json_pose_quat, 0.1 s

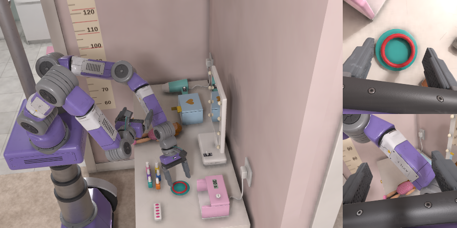R 391 -150 399, 31 95 -7, 95 -31 2, 94. L 528 -204 63, 19 -40 -90, -90 -43 0, 77. Camera 464 -1297 1290, 4 78 -62, 99 -9 -5
{"right": {"position": [0.391, -0.150, 0.399], "rotation": [0.395, -0.586, -0.437, -0.556], "gripper": 0.094}, "left": {"position": [0.528, -0.204, 0.063], "rotation": [0.121, 0.823, -0.520, 0.193], "gripper": 0.077}}

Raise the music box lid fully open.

{"left": {"position": [0.527, -0.186, 0.105], "rotation": [0.113, 0.843, -0.483, 0.207]}}
